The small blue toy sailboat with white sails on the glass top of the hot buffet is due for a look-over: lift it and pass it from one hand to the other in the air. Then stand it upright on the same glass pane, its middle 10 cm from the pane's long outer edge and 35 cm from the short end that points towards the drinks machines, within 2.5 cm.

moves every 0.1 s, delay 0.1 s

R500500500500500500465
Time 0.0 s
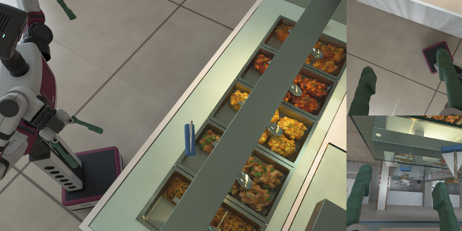C561 R441692329572558463554486583100e373685304 L399711494537593504501504400100e341690528

R504500500503500500500
R509501500507501499500
R515502500512502498500
R520502500516503497500
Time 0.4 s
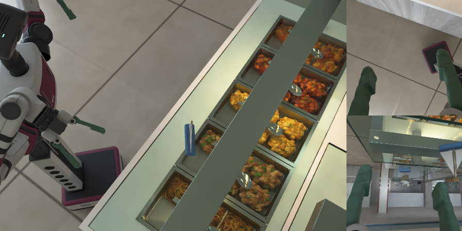C561 R445692329573561468555477580095e378687302 L399711495537593504501504400100e341690528

R523502499517504497500
R523502500517504497500
R522502501518503498500
R521502502518503498500
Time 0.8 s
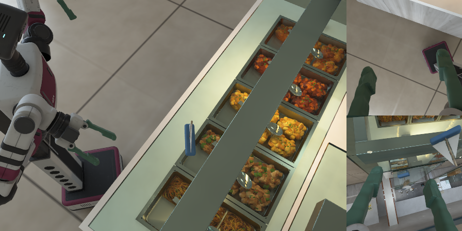C561 R455693329573565481558454567065e388693300 L399711494537593504501504400100e342690528

R521503502517504498500e514509498
R521503501517504499500e505503500
R521503501517503500500e511507499
R520504501518503500500e522514499
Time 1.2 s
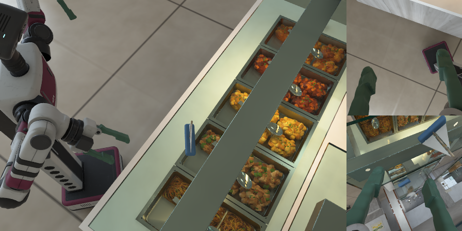C561 R464694329573568495561438549065e393696299 L399711495537593504501504400100e342690528

R521505502518504501500e526518500
R521505502517504501500e524516501
R521505502517504502500e521514503
R519505502517504503500
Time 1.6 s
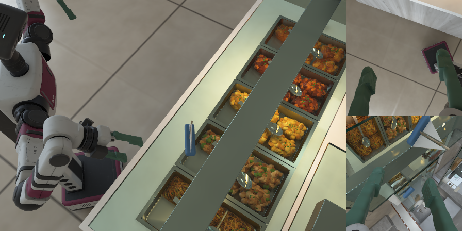C561 R474697330572569510565429527065e404704300 L399711494537593504501504400100e341690528

R518505502517505504500
R518505503517505504500
R518506503516504504500
R518507503516504505500
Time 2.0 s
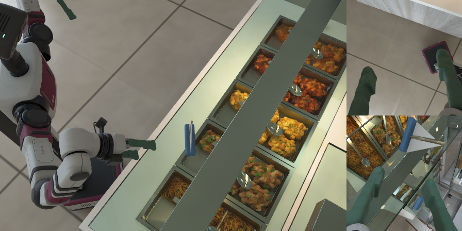C561 R482699331568569524571429503065e413709302 L399711495537593504501504400100e341690528

R518507503516505507500
R518507504516505507500
R518507505516505507500
R517507505515505508500
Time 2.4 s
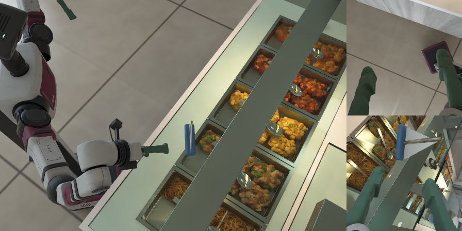C561 R490703332563569537577440481065e421713307 L399711494537593504501504400100e341690528

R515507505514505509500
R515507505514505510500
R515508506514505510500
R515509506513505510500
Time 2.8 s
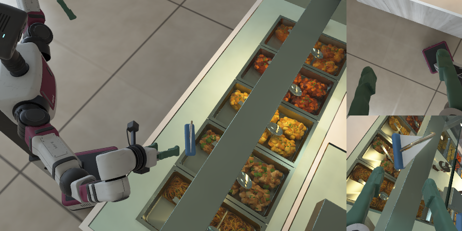C561 R497706335555568548583459464065e429714313 L399711494537593504501504400100e341690528

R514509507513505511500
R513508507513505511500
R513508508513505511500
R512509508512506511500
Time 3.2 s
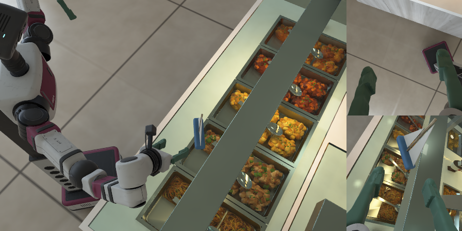C561 R503710338547566559586483451065e435712319 L399711494537593504501504400100e341690528

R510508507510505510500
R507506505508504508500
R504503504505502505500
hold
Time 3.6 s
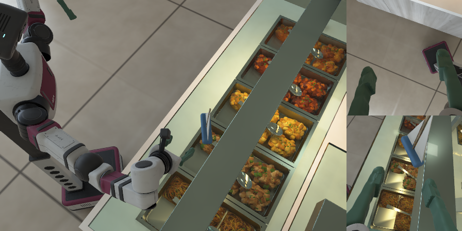C561 R507713340542564564584500446065e437710323 L399711495537593504501504400100e341690528

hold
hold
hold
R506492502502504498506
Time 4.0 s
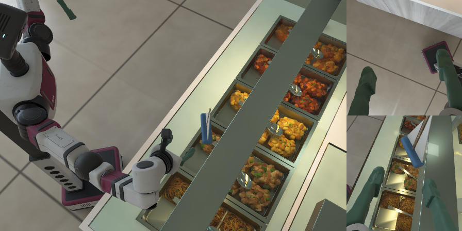C561 R506713340542564564584500445065e437710323 L399711494537593504501504400100e341690528

R513485507504507497500
R522488515505508496500
R530495521506508495500
R531508525504506496500
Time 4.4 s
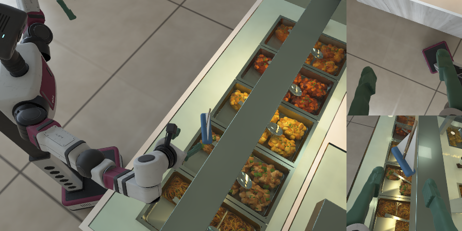C561 R515708346552557564577500436071e440710326 L399711494537593504501504400100e341690528

R529520526502504498500
R523525522
R517523518
R513519514
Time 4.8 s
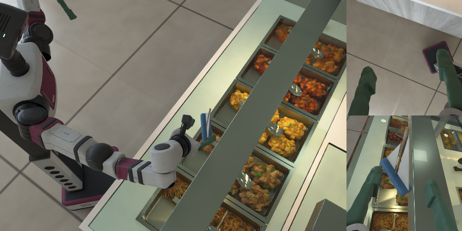C561 R526718357555555563575500434071e444716332 L400711495537593504501504400100e341690528

R510514511
R507510509
R505507507
R504506505
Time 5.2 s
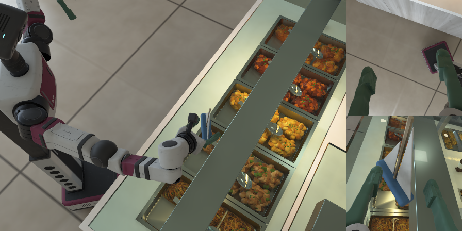C561 R530723361556555563575500434071e446717336 L399711494537593504501504400100e341690528

R503504503
hold
hold
R499500499500500500460
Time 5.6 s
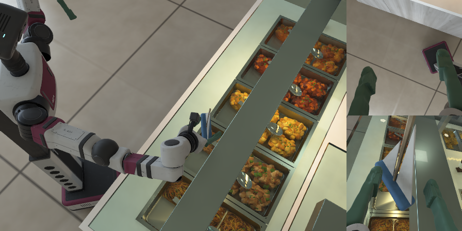C561 R531724361556555563575500434071e446718336 L399711495537593504501504400100e341690528

R499500500500500500460
R500500500500500500460
hold
hold
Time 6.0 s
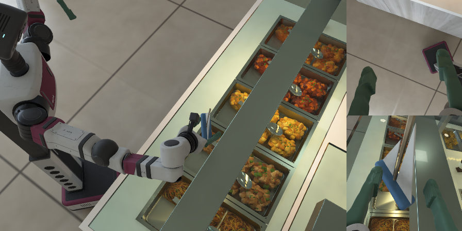C561 R530724361556555563575500434064e446718336 L399711495537593504501504400100e341690528

R500499500500500500460
R500499500500500500460
R500500500500500500460
R499500500500500500462
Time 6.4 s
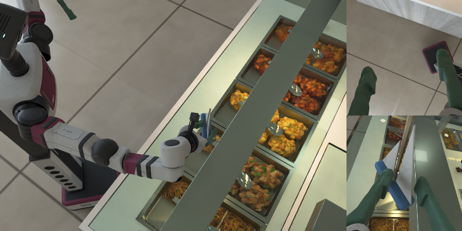C561 R531724361556555563575500434033e446717337 L399711495537593504501504400100e341690528

hold
R500500500
hold
hold
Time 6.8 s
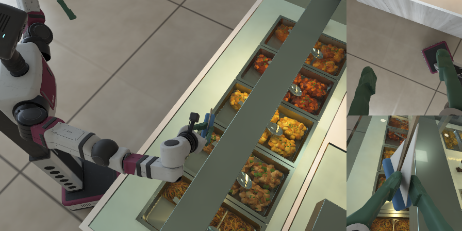C561 R530724361555555563575500434002e446718336 L399711494537593504501504400100e341690528

hold
hold
hold
hold
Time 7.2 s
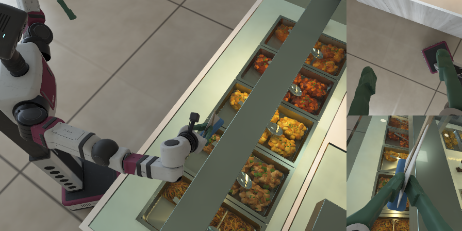C561 R531724361556555563575500434001e446718336 L399711494537593504501504400100e341690528

hold
R501493504500503500500
R502487508500507500500
R502483513500510500500
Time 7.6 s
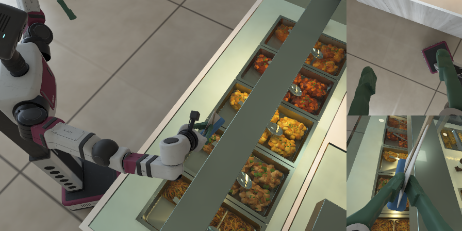C561 R531721363559555560571500430000e446718337 L399711494537593504501504400100e341690528

R501480516500512500500
R498481518500515500500
R496484519500516499500
R494490519501516499500
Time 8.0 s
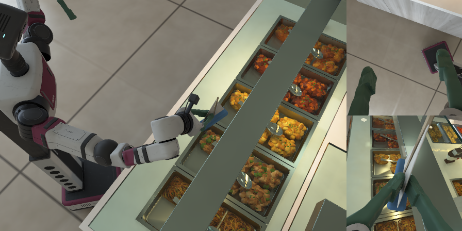C561 R531713371571555545554499416000e447722338 L399711495537593504501504400100e341690528

R492497518501517500500
R489503517500517501500
R488507517500516501500
R487510516500515500500
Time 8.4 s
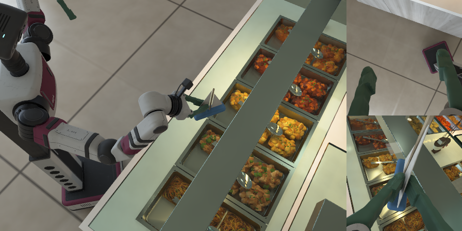C561 R527714378579554528533499406000e448726341 L399711494537593504501504400100e341690528

R486512513500514500500
R488512510501512500500
R490513507501509501500
R493513504500505501500
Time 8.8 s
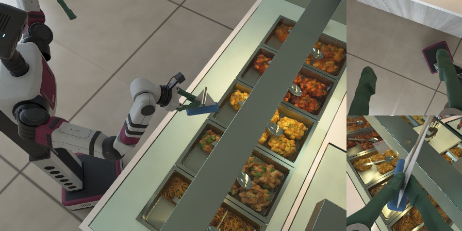C561 R521720384583554511513500401000e449735347 L399711495537593504501504400100e341690528

R496511502500503500500
R498508500
R499506500
R500503500500500501500
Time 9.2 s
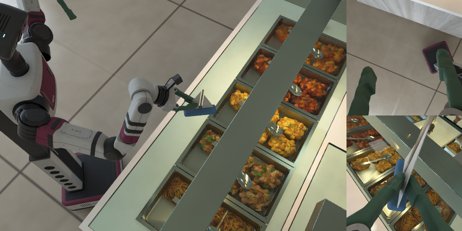C561 R520724384584554508510500400000e448739348 L399711494537593504501504400100e341690528

hold
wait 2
R500500500500500500529
hold
hold
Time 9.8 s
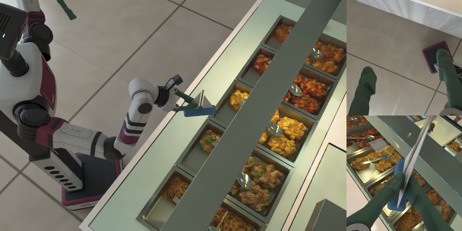C561 R520724384584554508510500400000e448739348 L399711494537593504501504400100e341690528

hold
hold
hold
hold
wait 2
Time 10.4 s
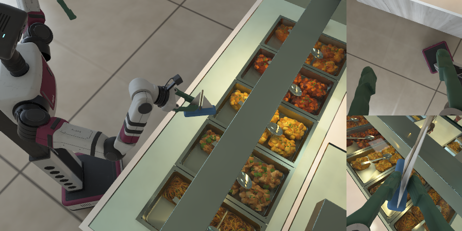C561 R520724384584554508510500400017e448739348 L399711495537593504501504400100e341690528

hold
hold
hold
R498499500500500500505 L501500500500501500473
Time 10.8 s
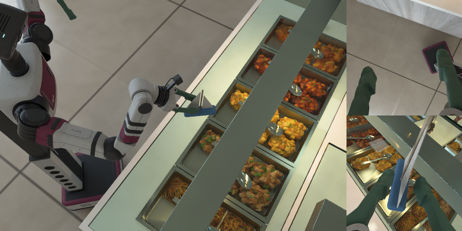C561 R520724384584554508510500400035e448739348 L399711495537593504501504400100e341690528

R489493498 L510502499498503497500
R478486497 L520504498496506494500
R468479497500499500500 L529505497494509492500
R461475497499497500500 L538505495493511489500e536528518
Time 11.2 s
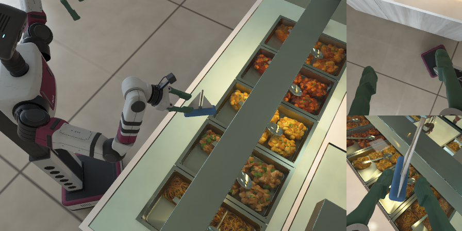C561 R511718383584554509510501401040e448736345 L407713494544590495492498400090e349696533

R462478496498491501500 L542506492492512488500e539532516
R468484495498485501500 L543506489492512488500e546535512
R474490494497483502500 L546505483493512489500e557541506
R477494493497482503500 L549503478493512489500e562540498
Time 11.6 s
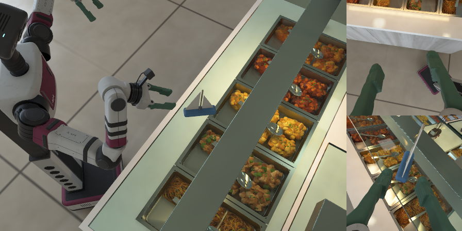C561 R496710382580555522529497404040e445728334 L426716489555580475473489404073e370712538

R480498493497482504500 L549503475494510489500
R480499493497482504500 L546502473495509490500
R479498493498482503500 L544500470495508491500
R478498493498482503500 L541500469496507492500
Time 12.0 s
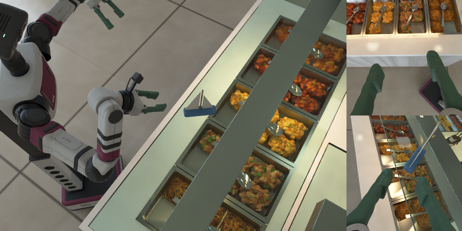C561 R487710379569560540553495416040e439725323 L447717477561569460457485411073e396727530

R477499492498482503500 L539499467497506493500
R477500491499481503500 L538498464497505494500
R477501490500481503500 L537497462498505494500
R476501489500482502500 L536497462498504494500
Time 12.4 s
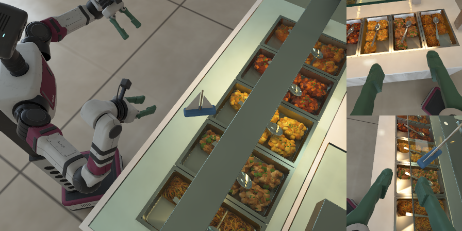C561 R477710375553564556575496434040e431723314 L464717462562562451448485416073e415734514

R475501489500482502500 L535497461498504495500
R475501489500482502500 L533496460498503495500
R474501489501481502500 L531496460498502494500
R474501488501482502500 L530496459498502494500
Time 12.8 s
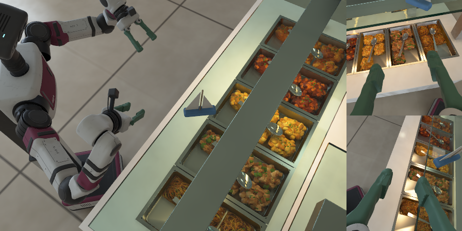C561 R466710370534565568590498456040e422721306 L479716444563556446443487419073e426737495

R479501490501486502500 L529495458498502493500
R485501493501489501500 L528495457498502493500
R493500497 L528496457498501493500
R498500499 L527497457498501493500
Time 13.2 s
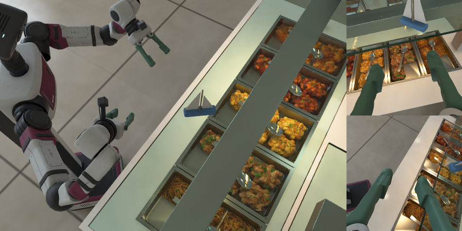C561 R459710367522564573596500471040e416720302 L492715424566549443439490421073e431737478

L525497456498501492500
L524497455498500491500
L522497454499500491500
L519498455499500491500
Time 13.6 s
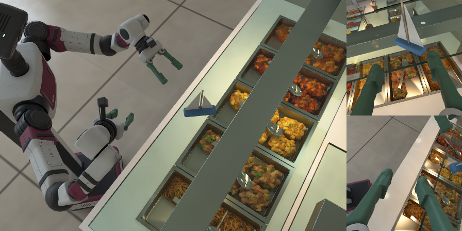C561 R459710367522564573596500471040e416720302 L503714404570540441437495422073e432735462

L515499463499499492500
L510499474499499493500
L504499487
L501499498
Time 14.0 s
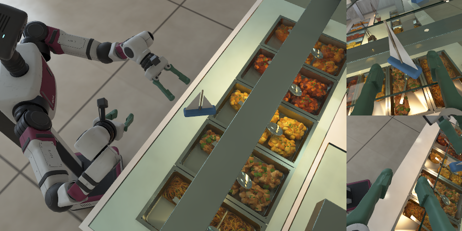C561 R459711366522564573596500471040e416720302 L507714391574533441438500422073e431734454

hold
hold
hold
hold
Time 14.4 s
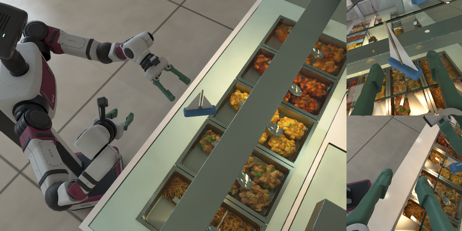C561 R459710367522564573596500471040e416720302 L507714392574533441438500422073e431734454

L507505495500498500497
L513510492500496500500
L515513491500495500500
L515513490500496500500
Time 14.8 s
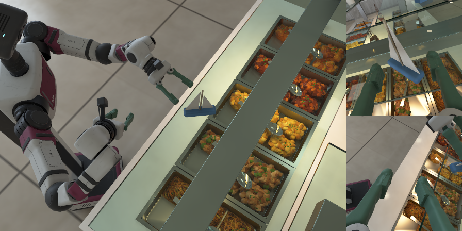C561 R459710367522564573596500471040e416720302 L511717390576533444441500419073e431733452

L516512489
L515513489500499500500
L512511491
L509508494
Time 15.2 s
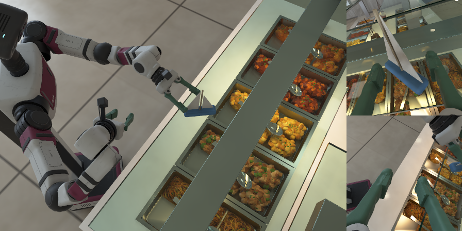C561 R459710367522564573596500471040e416720302 L519723384578533446443500418070e430726447

L506505497
L504503498
hold
hold
